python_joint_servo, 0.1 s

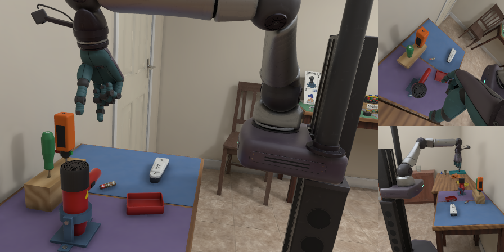R joints -79 54 -70 67 36 95 102, 449 370 292, -9 37 -93, 8 -92 -37, 54, tips 15 0 124, 15 94 126, 6 43 74, -10 40 66, -22 39 59. Torso joints 720. Base. Camera 96 907 463, 24 -93 -29, -96 -27 9
arm.servo_j([-1.382, 0.946, -1.219, 1.171, 0.624, 1.652, 1.784])
arm.gripper.move(0.054)
arm.move_thumb(0.015, 0.000, 0.124)
arm.move_index(0.015, 0.094, 0.126)
arm.move_middle(0.006, 0.043, 0.074)
arm.move_ring(-0.010, 0.040, 0.066)
arm.move_little(-0.022, 0.039, 0.059)
torso.move(0.720)
base.move(0.000, 0.000, 0.000)

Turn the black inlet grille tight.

arm.servo_j([-1.392, 0.924, -1.220, 1.203, 0.631, 1.640, 1.772])
arm.move_little(-0.021, 0.040, 0.059)
